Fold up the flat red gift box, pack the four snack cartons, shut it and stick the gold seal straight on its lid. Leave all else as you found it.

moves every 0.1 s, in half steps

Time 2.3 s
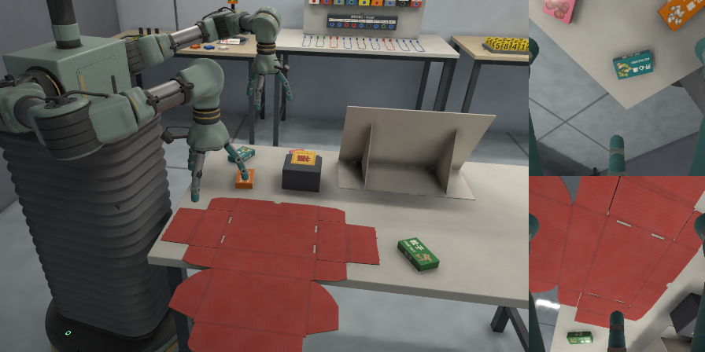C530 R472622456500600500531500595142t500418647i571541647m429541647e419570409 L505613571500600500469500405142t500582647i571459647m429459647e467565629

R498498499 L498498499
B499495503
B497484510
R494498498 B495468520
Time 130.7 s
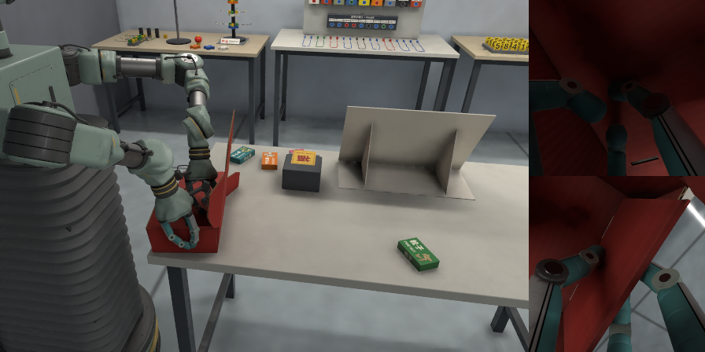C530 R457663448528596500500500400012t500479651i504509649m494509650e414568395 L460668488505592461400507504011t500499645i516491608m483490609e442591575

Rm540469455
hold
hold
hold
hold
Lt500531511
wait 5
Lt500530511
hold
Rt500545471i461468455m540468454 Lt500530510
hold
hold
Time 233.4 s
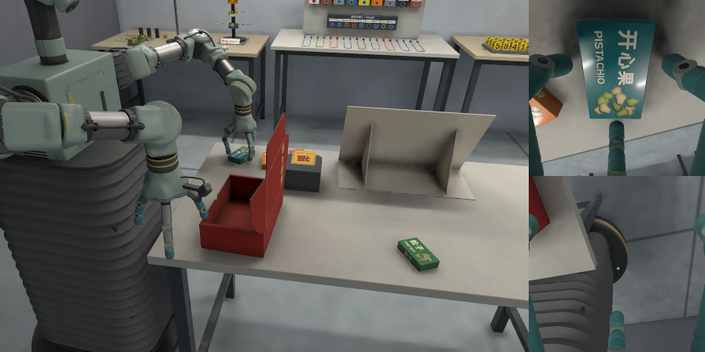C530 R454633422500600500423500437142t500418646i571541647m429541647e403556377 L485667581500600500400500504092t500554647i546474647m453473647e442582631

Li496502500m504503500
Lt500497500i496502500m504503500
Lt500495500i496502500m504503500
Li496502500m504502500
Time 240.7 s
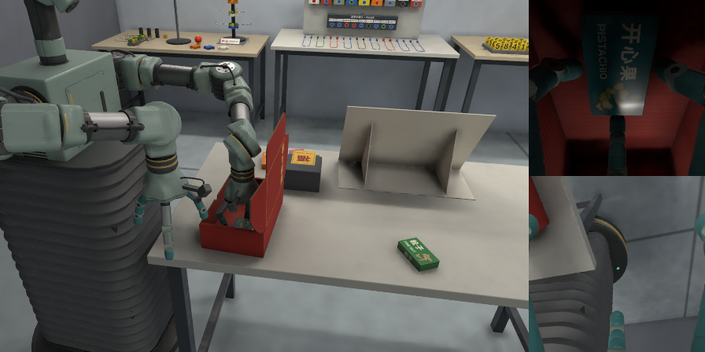C530 R454633422500600500423500437142t500418646i571541647m429541647e403556377 L490666469500600500404500471078t500549647i541477647m460478647e476587535

Lt500509500
hold
Lm498498500
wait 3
L499496502
L499492502
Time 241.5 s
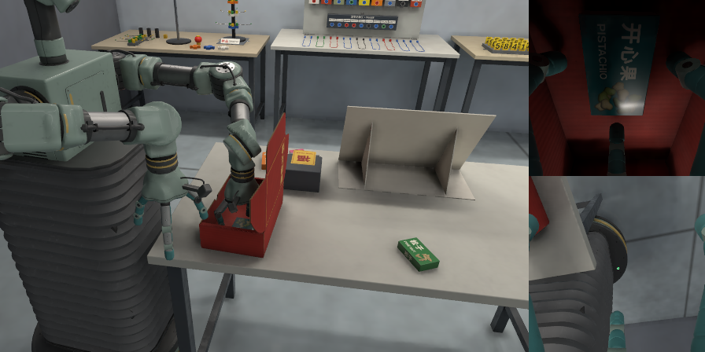C530 R454633422500600500423500437142t500418646i571541647m429541647e403556377 L490666469500600500404500471100t500558647i550471646m450471647e476587535

L499476502
L497450503
L497424503
L497408503
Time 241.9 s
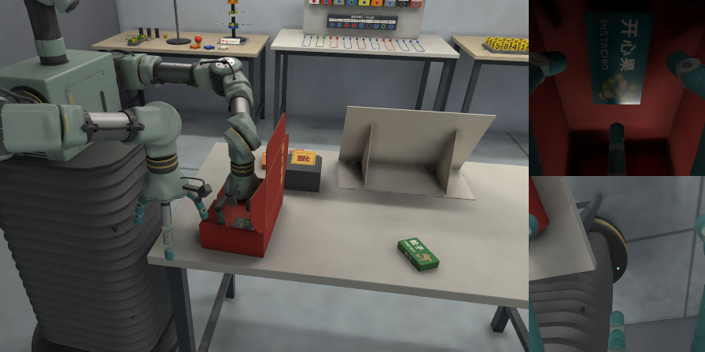C530 R454633422500600500423500437142t500418646i571541647m429541647e403556377 L490660469500600500404500471100t500558647i550471646m450471647e476583536

L497400512500498500500
L497400529500496500500
L497418559500494500500
L496450594500490500500e509472593
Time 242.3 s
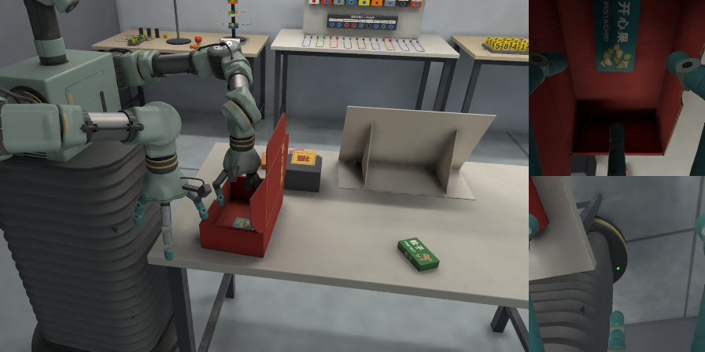C530 R454633421500600500423500437142t500418646i571541647m429541647e403555377 L490644472500600500405500470100t500558647i550471646m450471647e476572541

L495478621500486500500
L494494634500484500500
L493498638500484500500
L493498636500486500500
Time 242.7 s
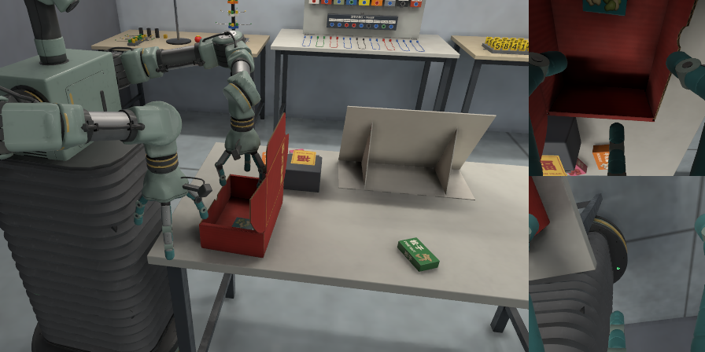C530 R454633422500600500423500437142t500418646i571541647m429541647e403555377 L489642490500600500407500463100t500558647i550471646m450471647e477570562

L495496637502486501500
L502498635502486501500
L514498634502484501500
L530498632500484500500
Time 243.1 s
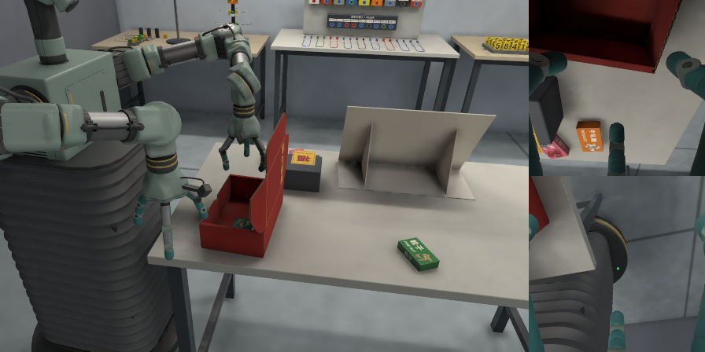C530 R454633422500600500423500437142t500418646i571541647m429541647e403555377 L490642513500600500410500456100t500558647i550471646m450471647e473569583

L545498627500484500500
L553498624500486500500
L561500619502486501500
L565502614502484501500
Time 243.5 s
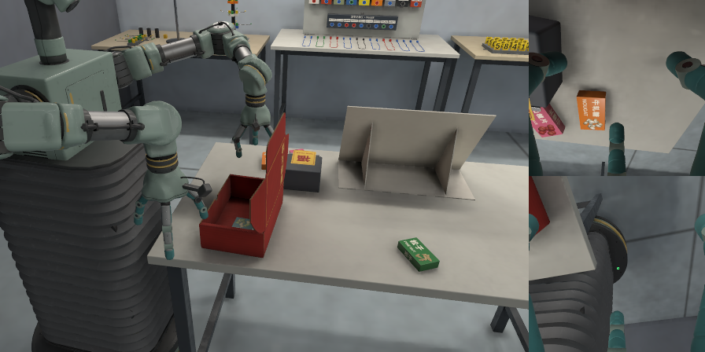C530 R454633422500600500423500437142t500418646i571541647m429541647e403555377 L499642537500600500415500447100t500558647i550471646m450471647e467570599

L570508607502484501500
L575514601500486500500
L579520596500486500500
L583522591501486498500
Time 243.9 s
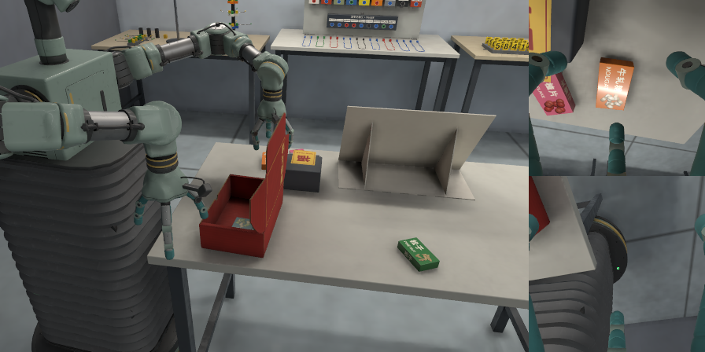C530 R454633422500600500423500437142t500418646i571541647m429541647e403555377 L511644554499600500420499440100t500558647i550471646m450471647e464572605

L585524587501486498500
L586524585501486498500
L586526585501486498500
L586526585501486498500
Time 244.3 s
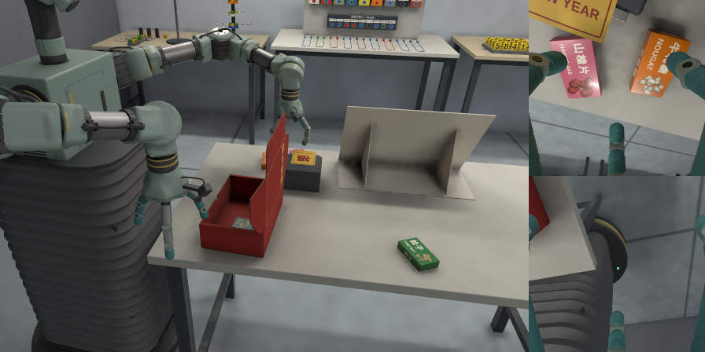C530 R454633422500600500423500437142t500418646i571541647m429541647e403555377 L526649569499600499426499433100t500558647i550471646m450471647e466576603

L570520570501488498500
L541510543
L515502517
hold
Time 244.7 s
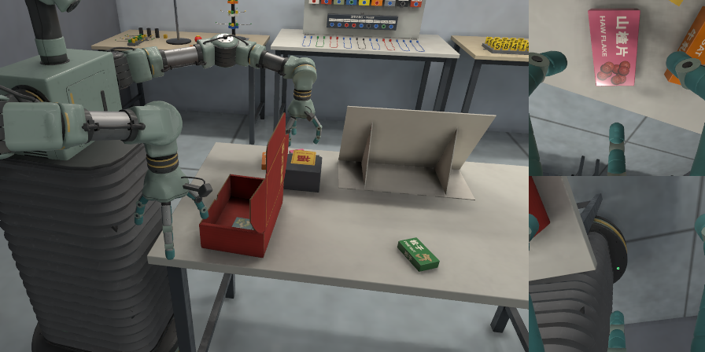C530 R454633422500600500423500437142t500418646i571541647m429541647e403555377 L536652578499600500429499429100t500558647i550471646m450471647e469580598

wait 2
L498496499
hold
L498510499500502500500
L497534501500504500500
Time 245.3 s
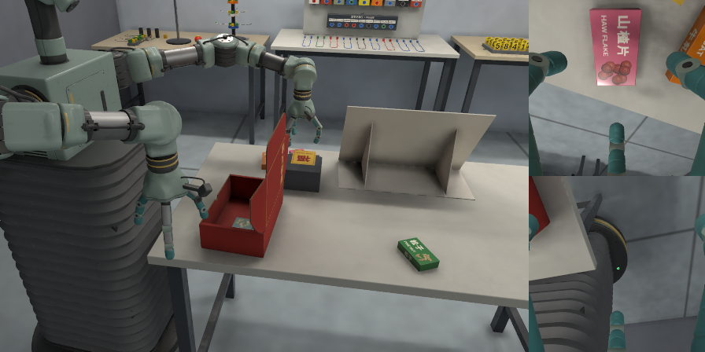C530 R454633422500600500423500437142t500418646i571541647m429541647e403555377 L536652578500600500429500429100t500558647i550471646m450471647e469580598

L497556501
L499564502500504500500
L499560502500504500500
L497552501
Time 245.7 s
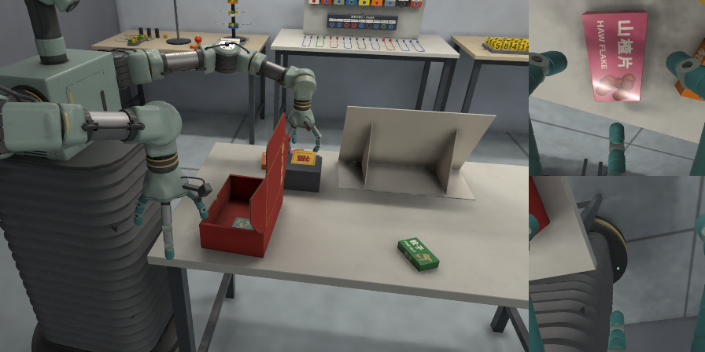C530 R454633422500600500423500437142t500418646i571541647m429541647e403555377 L536662578499600500427499431100t500558647i550471646m450471647e470586597

L496538500
hold
hold
hold
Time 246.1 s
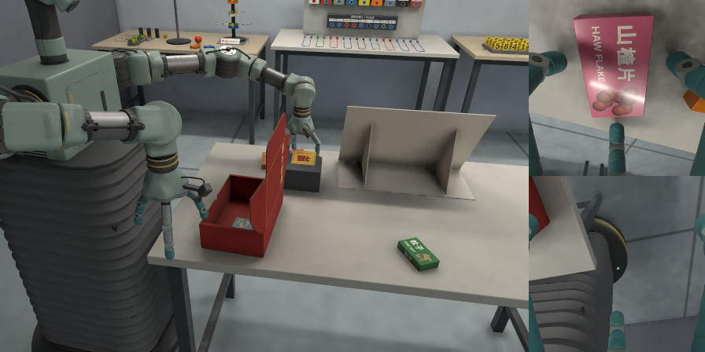C530 R454633422500600500423500437142t500418646i571541647m429541647e403555377 L536667578500600500427500432100t500558647i550471646m450471647e470589596

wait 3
L496496498
hold
L497496497
hold
hold
Lt500494500i495503500m504502500
hold
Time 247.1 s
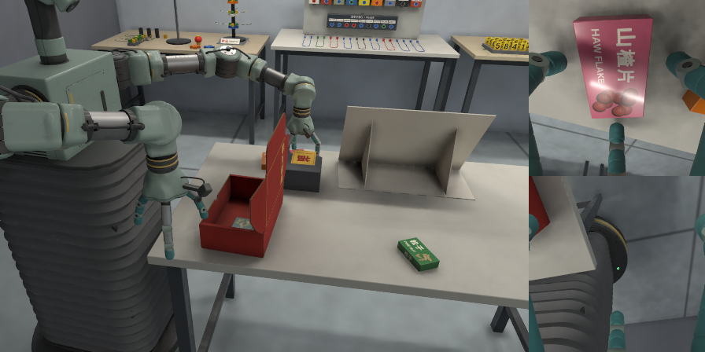C530 R454633422500600500423500437142t500418646i571541647m429541647e403555377 L536667578500600500427500432099t500557647i550471646m450471647e470589596

Lm504502500
Li495503500m504503500
Li495502500m504503500
Lt500504500i495502500m504503500
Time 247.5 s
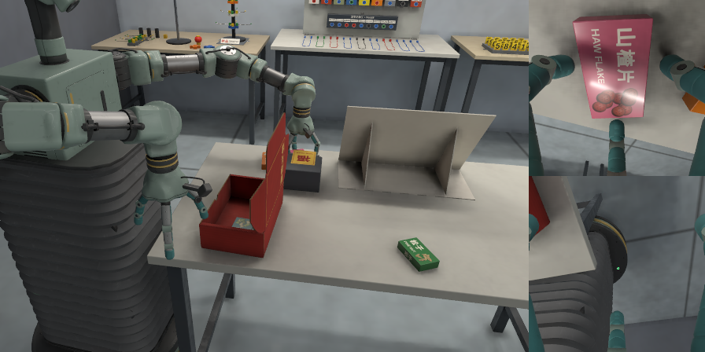C530 R454633422500600500423500437142t500418646i571541647m429541647e403555377 L536667578500600500427499432087t500552647i544475646m455474647e470589596

Li495502500m504502500
Li496503500m504502500
Li496503500m504502500
Li496503500m504502500
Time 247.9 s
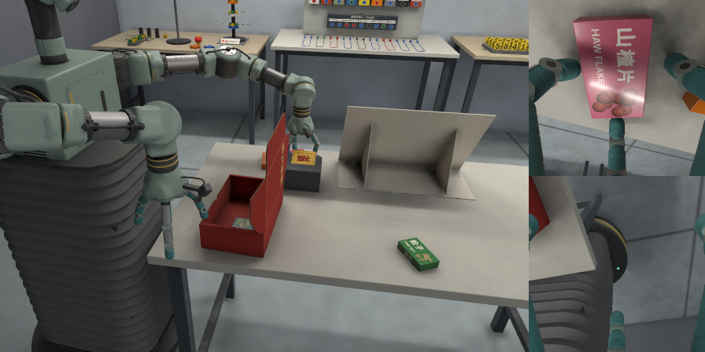C530 R454633422500600500423500437142t500418646i571541647m429541647e403555377 L536667578500600500427499432083t500556647i539477646m459476647e470589596

Li496503500m504502500
Li496502500m504503500
Li496502500m504503500
Li496502500m504503500
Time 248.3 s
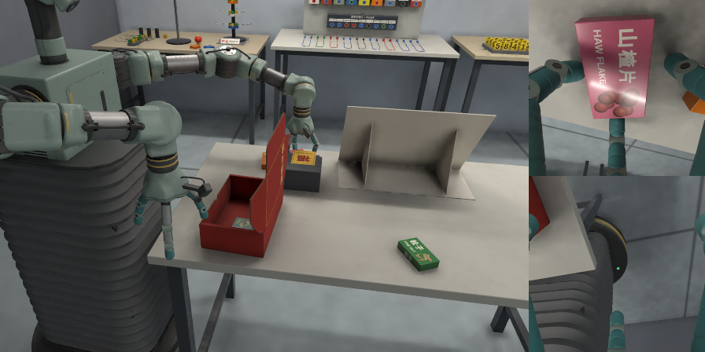C530 R454633422500600500423500437142t500418646i571541647m429541647e403555377 L536667578500600500427500432076t500556647i535480647m464479647e470589596

Li496503500m505502500
Li496503500m505502500
Li496503500m505502500
Li496502500m505503500
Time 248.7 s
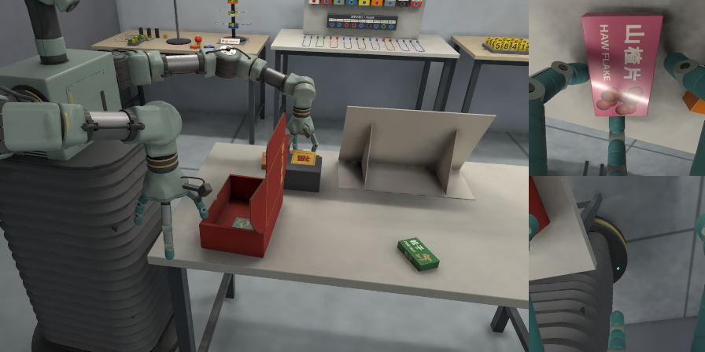C530 R454633422500600500423500437142t500418646i571541647m429541647e403555377 L536667578500600500427500432069t500556647i531483647m468482647e470589596

Li495502500m505503500
Li495502500m505503500
Li495503500m505503500
Li495503500m505503500
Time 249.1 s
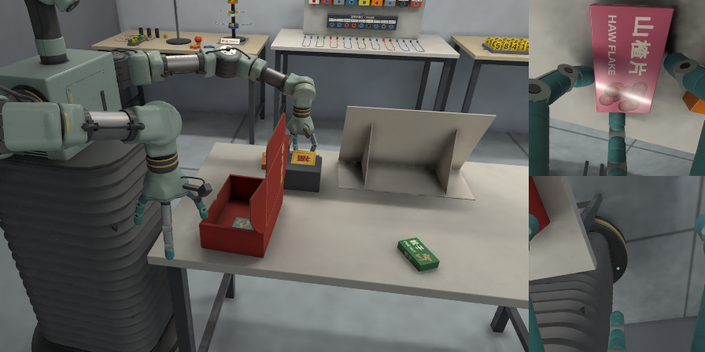C530 R454633422500600500423500437142t500418646i571541647m429541647e403555377 L536667578500600500427500432062t500556647i526485647m473485647e470589596

Li495503500m505503500
Li495503500m506503500
Li495503500m506503500
Li495503499m506503499
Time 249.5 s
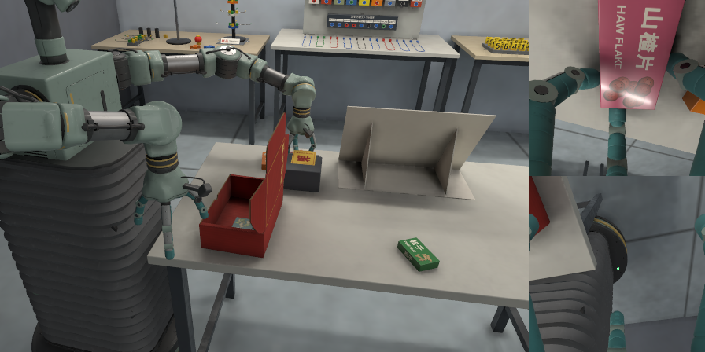C530 R454633422500600500423500437142t500418646i571541647m429541647e403555377 L536667578500600500427499432055t500556647i522487647m478488647e470589596

Lt500496500i496503498m504502498
Lt500491500i493505496m507504496
Lt500487500i490506495m510505495
Lt500489499
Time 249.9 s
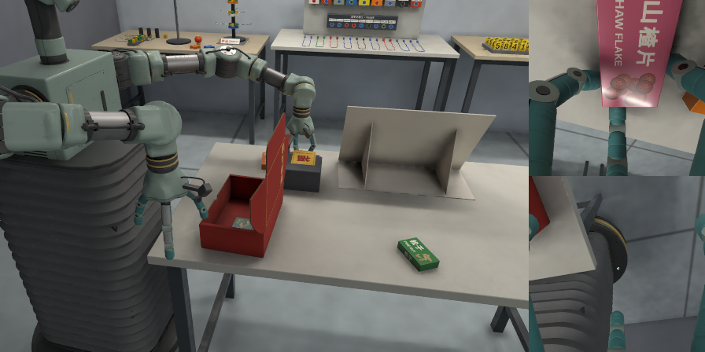C530 R454633422500600500423500437142t500418646i571541647m429541647e403555377 L536667578500600500427499432050t500554647i520488646m481490646e470589596

Li490507495
Lt500492499i490508495
hold
hold
L496458500
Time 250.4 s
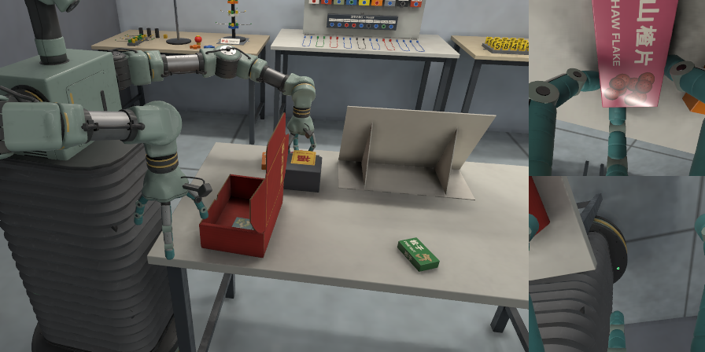C530 R454633422500600500423500437142t500418646i571541647m429541647e403555377 L536667578500600500427500432048t500552646i519488646m481490646e470589596

L496420500
L494386498
L488382488500502500500m509502497
L470400462500506500500
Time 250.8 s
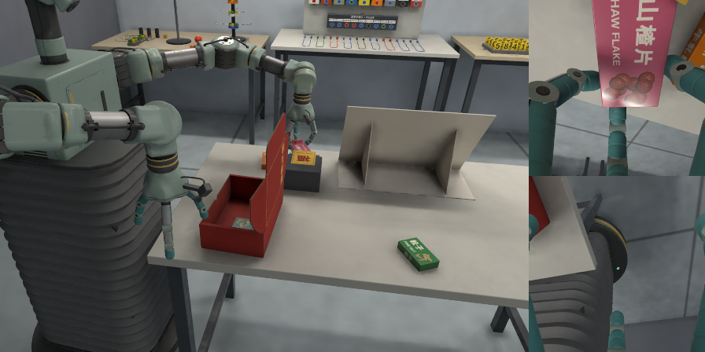C530 R454633422500600500423500437142t500418646i571541647m429541647e403555377 L536653577500600500427500432048t500552646i519488646m482490646e469580598

L450424432500510500500
L431454406500512500500
L421474393500514500500
L418488386500516500500i491509495
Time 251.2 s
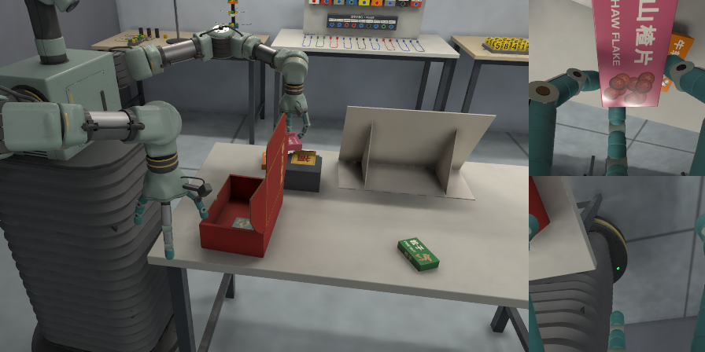C530 R454633422500600500423500437142t500418646i571541647m429541647e403555377 L528643567500600500423500436048t500552646i519488646m482490646e466573601

L416492385500516500500
L416494385499516502500
L418492386499516502500
L423492383499516502500
